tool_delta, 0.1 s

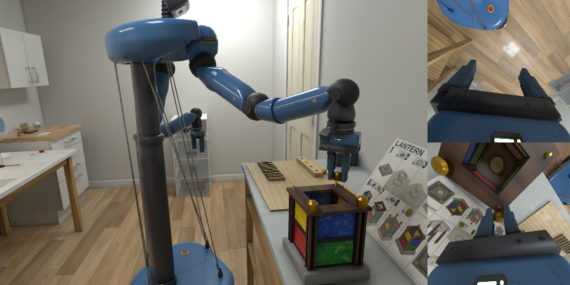R 328 293 743, 0 100 0, -83 0 56, 24. L -121 471 1761, 0 100 0, -51 0 86, 94. Base. Camera 512, -1 24 97, 100 5 0

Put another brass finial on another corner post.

R505501500500500500476 L500500500 B500500500
